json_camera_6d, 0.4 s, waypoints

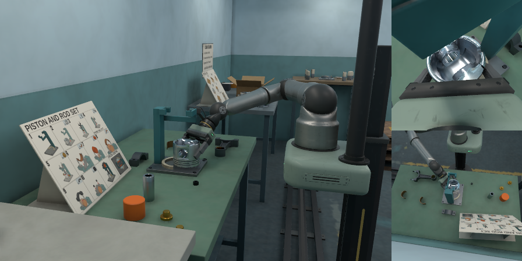R -35 84 1422, -58 73 -36, -68 -18 71, 104. Camera 1269, 1 -97 -24
{"arm": {"position": [-0.035, 0.084, 1.422], "rotation": [-0.454, -0.656, -0.603, -0.679, -0.183, 0.711], "gripper": 0.104}}

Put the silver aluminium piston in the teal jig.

{"arm": {"position": [-0.060, 0.086, 1.430], "rotation": [-0.443, -0.667, -0.599, -0.676, -0.189, 0.712], "gripper": 0.094}}
